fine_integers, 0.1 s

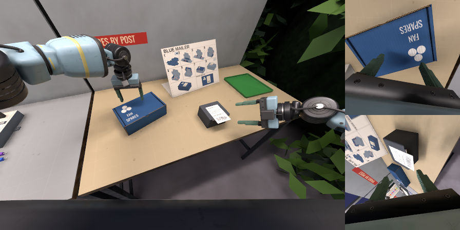R 505 -294 145, 46 70 -55, -61 -21 -77, 70. L 622 204 132, -1 1 -100, -13 99 1, 90. Base. Head 0 48. Camera 168 -1 509, 67 0 -74, 0 -100 0
50514,-29351,14491,-18992,10173,-1029,6982,62233,20441,13166,2007,-31302,-97,9017,0,0,0,-26,8379

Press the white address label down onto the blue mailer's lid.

51287,-28115,12364,-19015,10127,-1007,6982,62324,20477,13100,2007,-31292,-93,9017,21,-5,0,-33,8381
